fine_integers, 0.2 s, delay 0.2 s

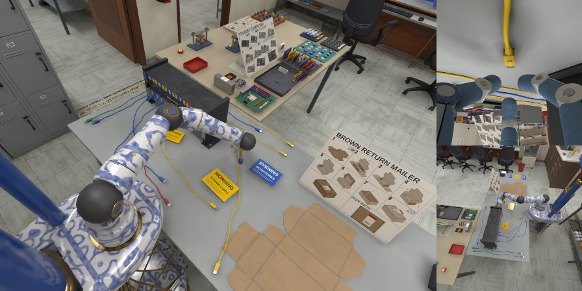R 724 4 56, 49 41 -77, -26 91 32, 22, tips 0 -19 146, 16 10 147, -16 9 147. Base. Camera 36 -385 944, 51 39 -77, 68 -73 8
72441,353,5578,-2108,25130,5170,2164,0,-1875,14622,1634,969,14679,-1622,935,14673,0,0,0

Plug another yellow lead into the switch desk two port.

72490,221,5207,-2304,25073,5282,2166,0,-1856,14599,1623,971,14682,-1592,907,14599,2,2,1
